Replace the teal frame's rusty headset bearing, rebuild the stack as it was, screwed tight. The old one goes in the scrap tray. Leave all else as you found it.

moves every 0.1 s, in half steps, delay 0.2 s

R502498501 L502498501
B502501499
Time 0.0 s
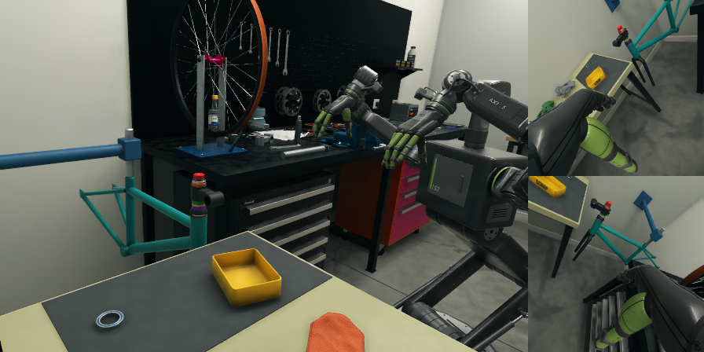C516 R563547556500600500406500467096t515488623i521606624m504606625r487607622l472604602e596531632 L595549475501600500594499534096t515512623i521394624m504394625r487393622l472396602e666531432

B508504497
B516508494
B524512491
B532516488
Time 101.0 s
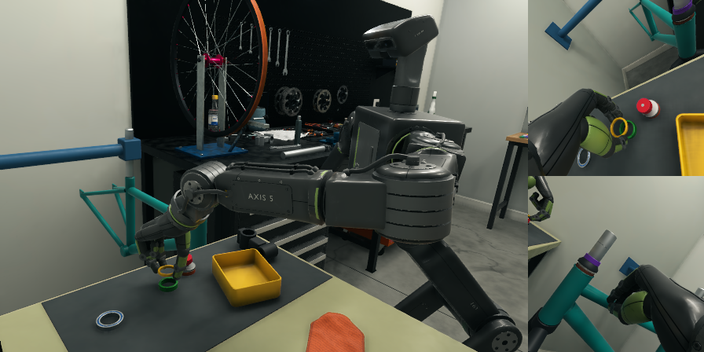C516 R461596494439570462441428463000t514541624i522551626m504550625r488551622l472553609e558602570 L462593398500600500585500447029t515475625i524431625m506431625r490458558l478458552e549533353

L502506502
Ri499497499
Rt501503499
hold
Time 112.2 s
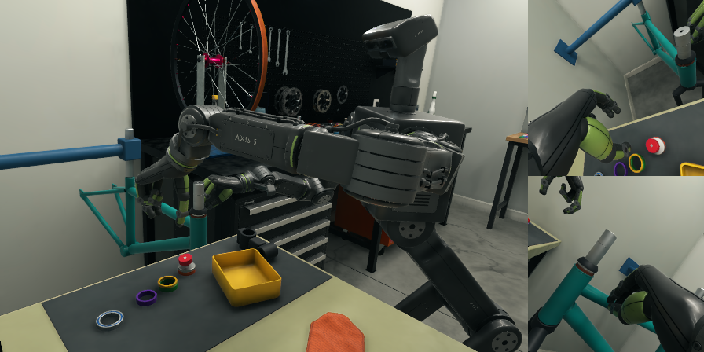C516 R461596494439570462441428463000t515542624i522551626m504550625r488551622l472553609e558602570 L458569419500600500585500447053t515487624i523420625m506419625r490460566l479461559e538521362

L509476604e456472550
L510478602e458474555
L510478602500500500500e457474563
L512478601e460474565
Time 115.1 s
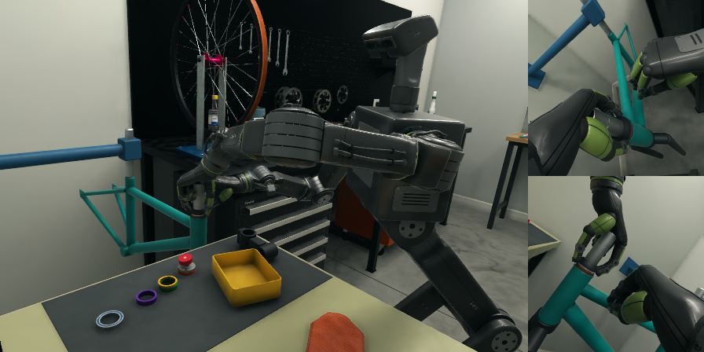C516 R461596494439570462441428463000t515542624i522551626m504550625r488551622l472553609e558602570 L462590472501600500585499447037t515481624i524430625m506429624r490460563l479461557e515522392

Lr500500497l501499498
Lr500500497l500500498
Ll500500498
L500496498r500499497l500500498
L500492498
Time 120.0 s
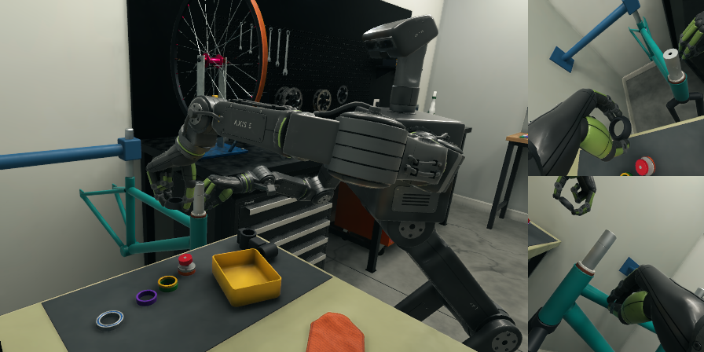C516 R461596494439570462441428463000t515542624i522551626m504550625r488551622l472553609e558602570 L458569420500600500585500447038t516481624i524428625m506428625r490457556l478458551e539522360

L493522396e527520478
L493538406e523520483
L493556422
L497576451
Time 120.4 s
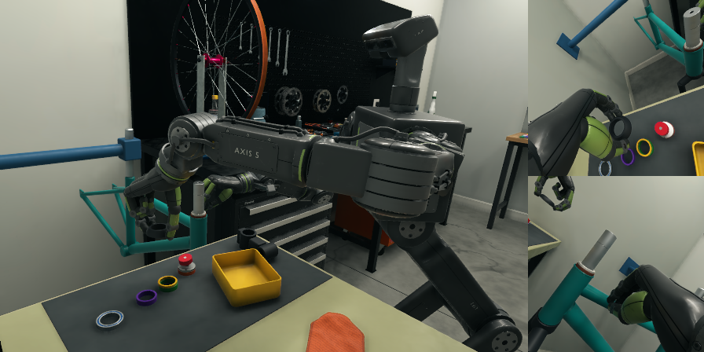C516 R461595494439570462441428463000t515542624i522551626m504550625r488551622l472553609e558602570 L456574397500600500585500447038t516481624i524428626m506428625r490457556l478458551e545527355

L499582476
L501570492
L500548500
L499530504
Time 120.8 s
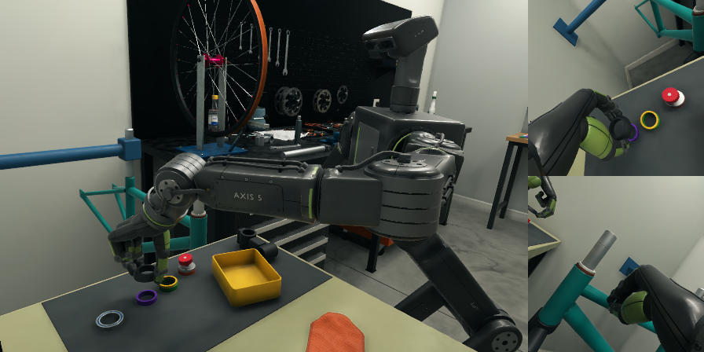C516 R461596494439570462441428463000t515542624i522551626m504550625r488551622l472553609e558602570 L455591388501600500585499447038t516481624i524428626m506428625r490457556l478458551e546534354

L501518504
hold
hold
Rt500502499
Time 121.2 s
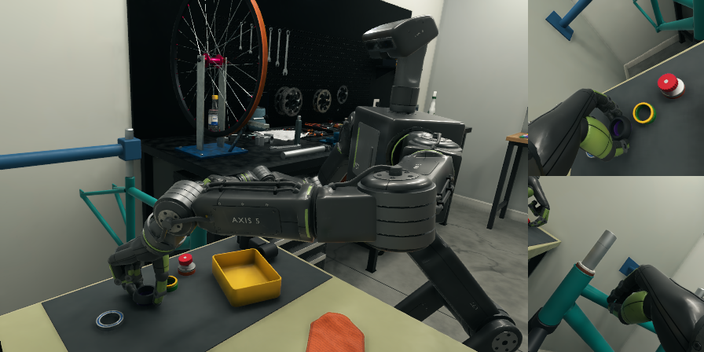C516 R461595494439570462441428463000t515542624i522551626m504550625r488551622l472553609e558602570 L455597388500600500585500447038t516482624i524428626m506428625r490457556l478458551e546536354

hold
Lt501486497i498508498m500506498
Lt500495500i499503500m500502500
Lt500501500i500499500m500499500
Rt501503499 Lt500503500i500497500m500497500
Lt500504500i500495500m500495500
Lt500507500i500490500m500491500r500500503l500502504
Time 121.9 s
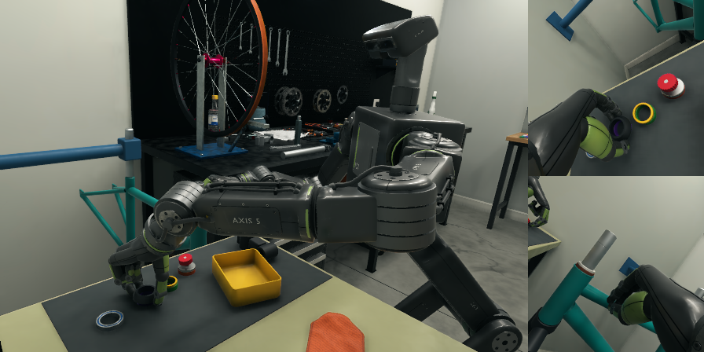C516 R461596494439570462441428463000t514541623i521551626m504550625r488551622l472553609e558602570 L455597388500600500585500447042t515484624i524427626m506427625r490457556l478458551e546536354

Lt500503500i500493500m500493500r500501503l500501503
L502496502i500497500m500496500r500502507l501502506
Rt501503500 Lt500499500r500501504l500501502
Ll500500502
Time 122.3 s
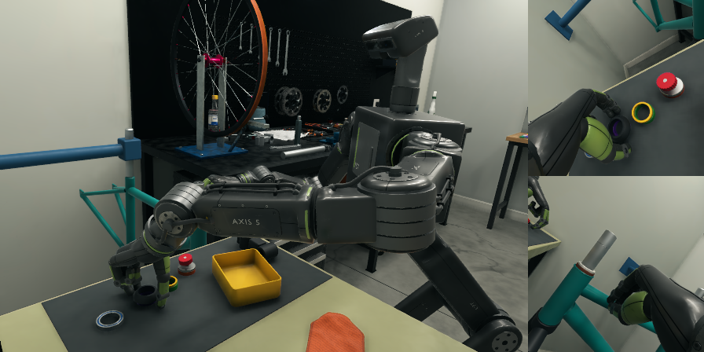C516 R461596494439570462441428463000t514541623i521551626m504550625r488551622l472553609e558602570 L455597388501600500585499447055t515488624i524418626m506419625r490459559l478460554e546536354

Lr500500502l500500502
Rt501503499
Lr500500502
L502488502r500500502l500500502
L502476502e498486502
L502456500r500500502l501500501
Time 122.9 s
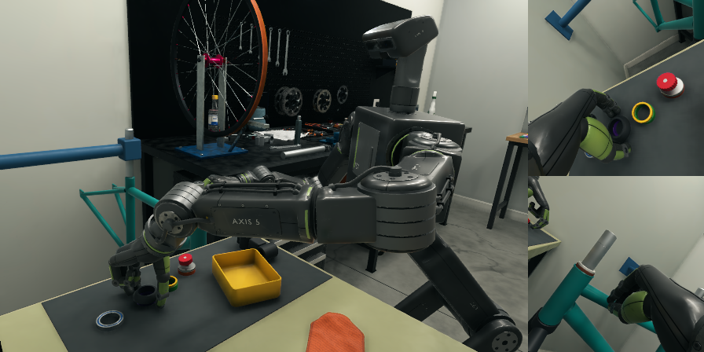C516 R461596494439570462441428463000t514542624i521551626m504550625r488551622l472553609e558602570 L455597388501600500585499447054t515488624i524419626m506419625r490459564l478460558e546536354

L504440501
L504426501
L502420502
L503432510505500497500r500501500
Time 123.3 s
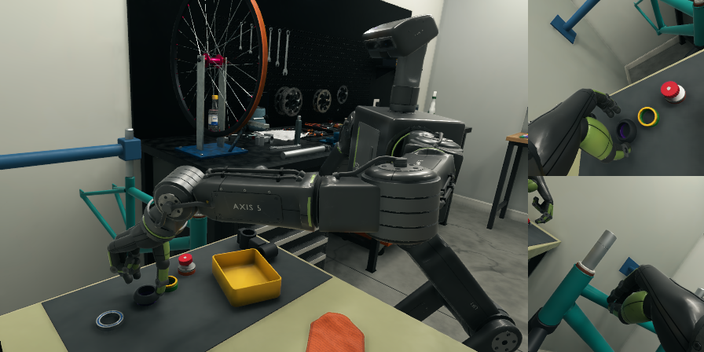C516 R461596494439570462441428463000t514542624i521551626m504550625r488551622l472553609e558602570 L455587388500600500585500447054t515488624i524419626m506419625r490459566l479460559e547531354

L503452519507500493500
L503472533514500490500e482486512
L504486543518500488500
Rt501502499 L503492537516500490500
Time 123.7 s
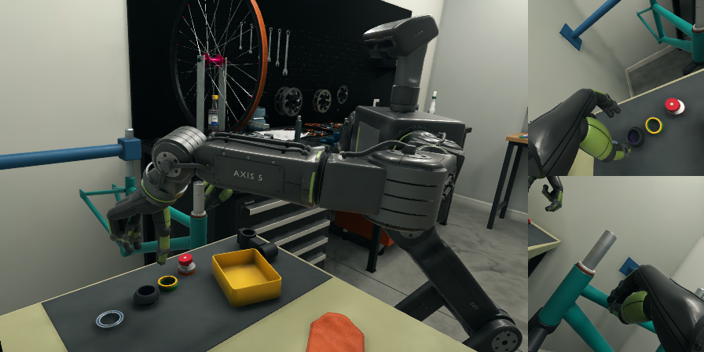C516 R461596494439570462441428463000t514542624i521551626m504550625r488551622l472553609e558602570 L455575390504600504585499447054t515488624i524419626m506419625r490460566l479460559e545528355

L502496527511500492500
hold
L503498505
hold
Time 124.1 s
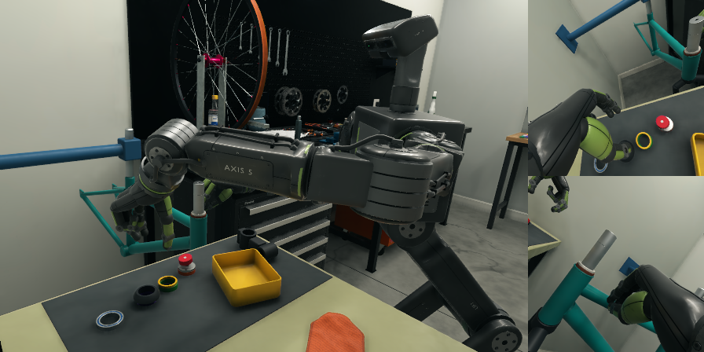C516 R461596494439570462441428463000t515541624i521551626m504550625r488551622l472553609e558602570 L456574397511598514585498447054t515488624i524419626m506419625r490460566l479460559e542528357

hold
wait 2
L500496502
L499496504
L501496504
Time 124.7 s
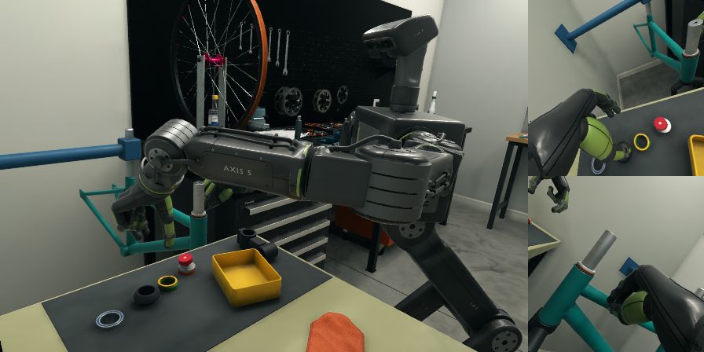C516 R461596494439570462441428463000t515541624i521551626m504550625r488551622l472553609e558602570 L456574397511598514585498447054t515488624i524419626m506419625r490460566l479460559e542528357

Rt501503500
hold
hold
Rt501503499 Li500499500m500501500
Lt499505501i498492501m499512495
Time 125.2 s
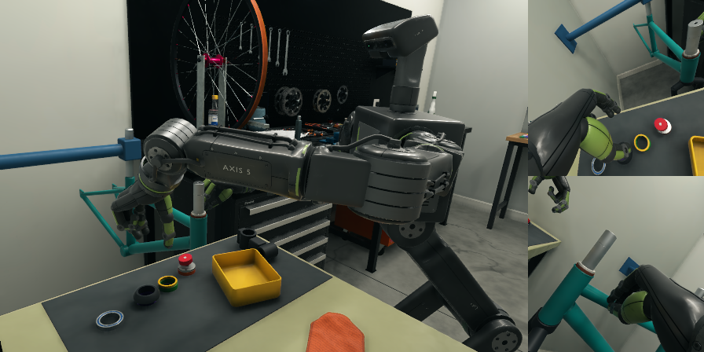C516 R461596494439570462441428463000t515541624i521551626m504550625r488551622l472553609e558602570 L456574398511598514585498447054t515488624i524419626m506419625r490460566l479460559e542528357

Lt499514501i495484501m499529479
Lt500521499i494479498m500534461
Lt501519498i494484497m501523458
Li496492497m501509471
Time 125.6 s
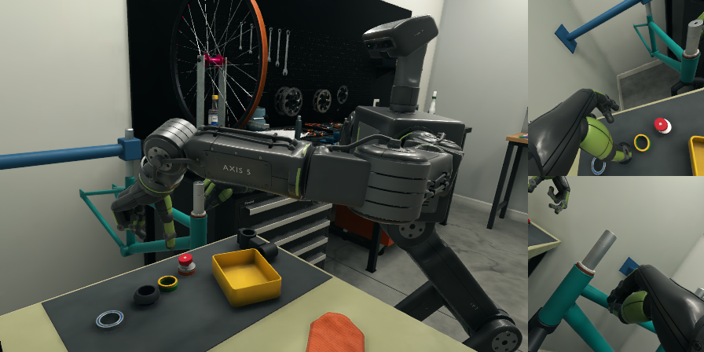C516 R461596494439570462441428463000t515542624i521551626m504550625r488551622l472553609e558602570 L456574398511598514585498447059t514497626i520406627m505440612r490460566l479460559e542528357

hold
Lm500501496
hold
L501498504t500490502i500510502m500500499
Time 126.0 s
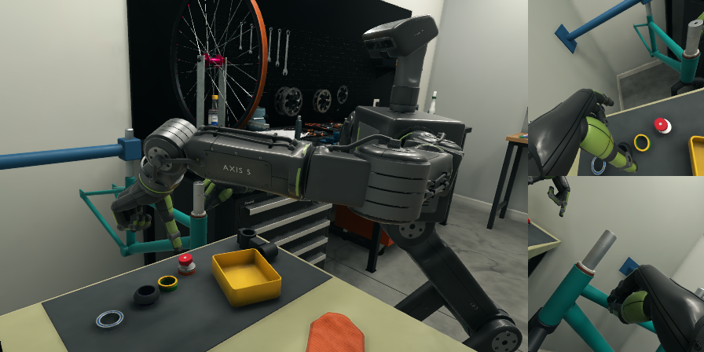C516 R461596494439570462441428463000t515542624i521551626m504550625r488551622l472553609e558602570 L456574398511598514585498447072t515512623i515395624m506456575r490460566l479460559e542528357

L502496512t500484500i500518498
L505494525502500498500i500516497
L506488545507500497500t500490495i500513489
L508486568511500495500t500490489i501511485
L510482586511500495500t500489484i500507489
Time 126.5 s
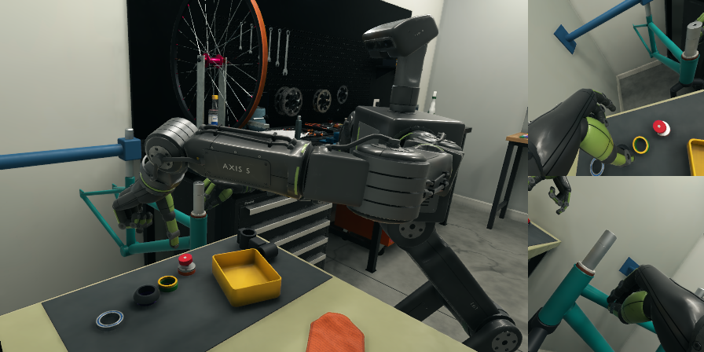C516 R461596494439570462441428463000t515542624i521551626m504550625r488551622l472553609e558602570 L456573400511598515585498447049t516498624i515412623m506456574r490460566l479460559e542528357

L510480598513500494500t499495491i500503493e475488521
L512478603515500494500t500495493i500501498e470488524
L512480603515500494500t499498500e470490526
L512482603513500494500t501498497e467492530
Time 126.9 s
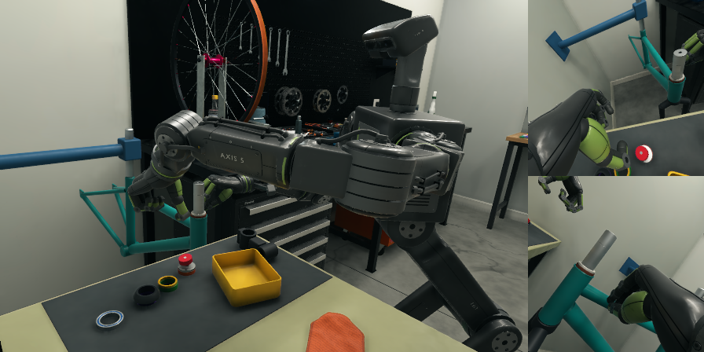C516 R461596494439570462441428463000t515542624i521551626m504550625r488551622l472553609e558602570 L458570420516596524585500447032t515486610i516422608m506456574r490460566l479460559e536526362

Rt500502499 L512482603513500492500t500499500i501504499m500500499r500500499e467488534
L512480603515500492500t501499498i500500499m500501500r500499500
L512480603515500494500i500499500m500501500
L512480601515500496500m500500501
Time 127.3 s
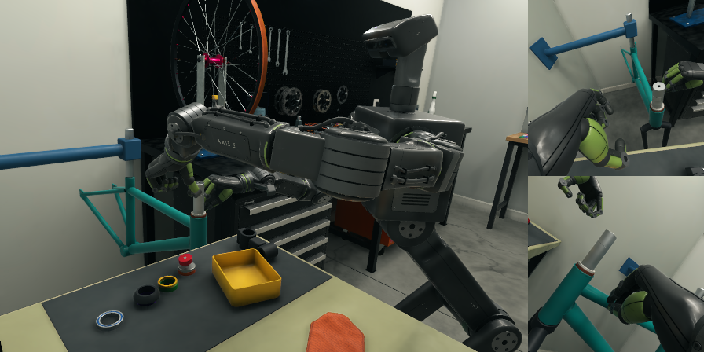C516 R461596494439570462441428463000t514541624i521551626m504550625r488551622l472553609e558602570 L460566443521592534585500447028t516483608i516425607m506456574r490460566l479460559e530524369

L510484596513500494500e468494542
L508496582513500494500e473498536
Rt501503499 L507514564510500497500
L505546537506500499500
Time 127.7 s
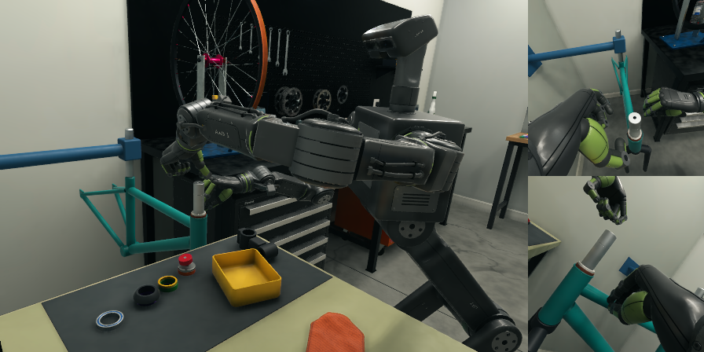C516 R461596494439570462441428463000t514541624i521551626m504550625r488551622l472553609e558602570 L462563462524587542585502447028t516483607i516423608m506457575r490459566l479460559e524523375

L504572517
L501584504
L500582500e493536505
L500566498
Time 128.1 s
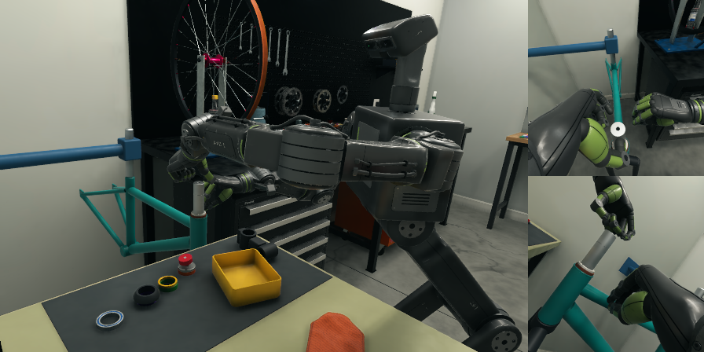C516 R461596494439570462441428463000t514541624i521551626m504550625r488551622l472553609e558602570 L462574472526585546585503447028t516483607i516423608m506456575r490459566l479460559e520530379

L502546498500500500500
L502532500
L502522500
L502510500
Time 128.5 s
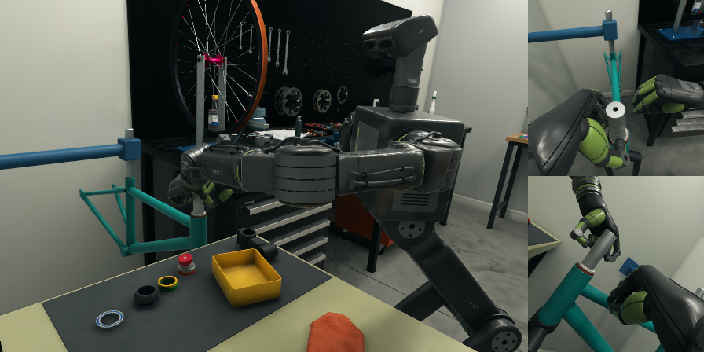C516 R461596494439570462441428463000t514541624i521551626m504550625r488551622l472553609e558602570 L462586472526585546585502447028t516483607i516423608m506456575r490459566l479460559e520534380

hold
hold
L504506501t500499500i500501500m500500499
L504512501t500496499i500503499r500500499
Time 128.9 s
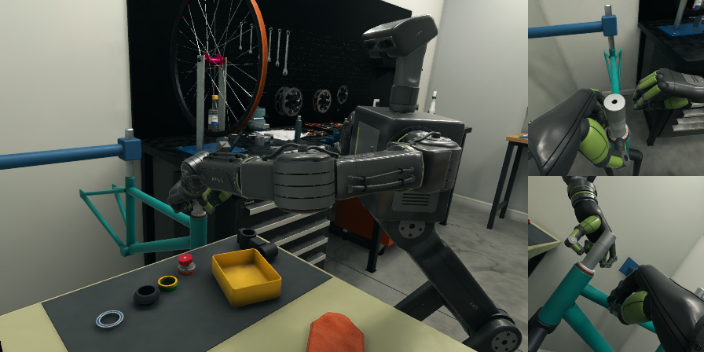C516 R461596494439570462441428463000t514541624i521551626m504550625r488551622l472553609e558602570 L462590472526585546585503447028t516483607i516423608m506456575r490459566l479460559e519536380

L504516501t500499500i500501500r500501500
L502514500i500501500
hold
L504500501
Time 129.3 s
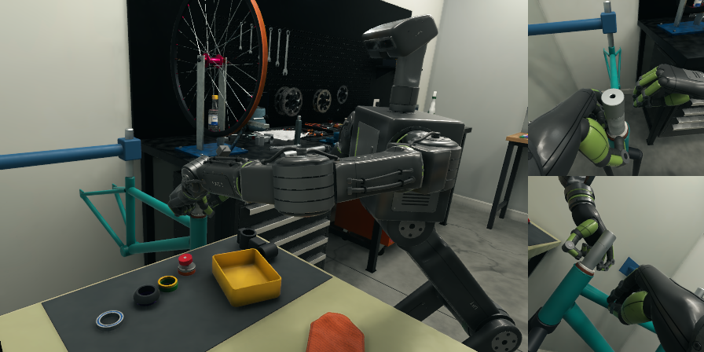C516 R461596494439570462441428463000t514541624i521551626m504550625r488551622l472553609e558602570 L463593472526585546585502447025t516481606i516424607m506456574r490460566l479460559e519538380

hold
L502498500
Lt501494500i501506500
Li500501500
Lt500497499i500503499m500500499r500499499l500500499
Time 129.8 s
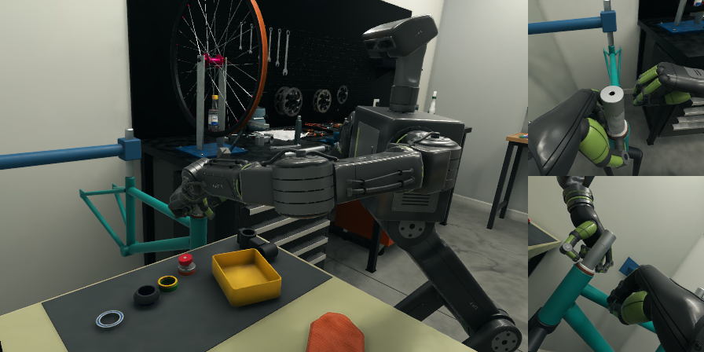C516 R461596494439570462441428463000t514541624i521551626m504550625r488551622l472553609e558602570 L463593472526585546585502447024t516481607i516426607m506456574r490460566l479460559e519538380

Lt500496499i501504499m500500497r500500497l500500497
Li501505499
Lt500496499i500504499m500500497r500500497
Lt500495499i500505499m500500497r500500497l501499498
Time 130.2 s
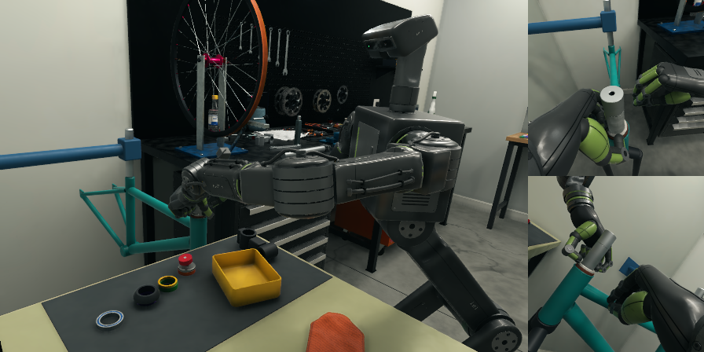C516 R461596494439570462441428463000t514541624i521551626m504550625r488551622l472553609e558602570 L463593472526585546585502447019t517477606i517429607m506456572r490460564l479460557e519538380

Lm500500497l501499498
L502500500m500500497r500500497l500499498
L502502500t501494498m500500497r500500497l500500498
Lm500500497l500500498
Lm500500497r499499497l500500498
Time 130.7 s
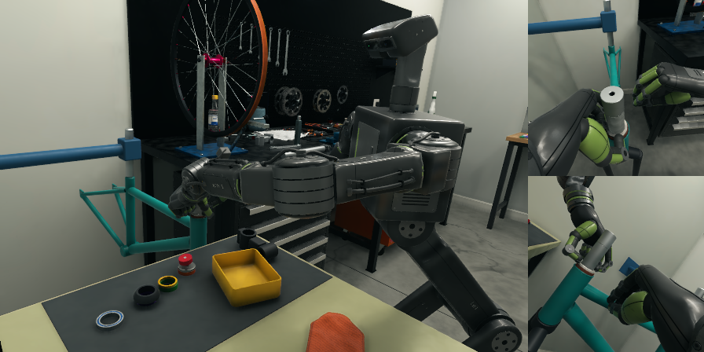C516 R461596494439570462441428463000t514541624i521551626m504550625r488551622l472553609e558602570 L463593472526585546585503447019t517477607i517430607m506456568r491460561l479459554e519538380

hold
L502498500t500494498m500499498l500499498
L502496500
L502492500i501505498r500498499l500499499
L502486500
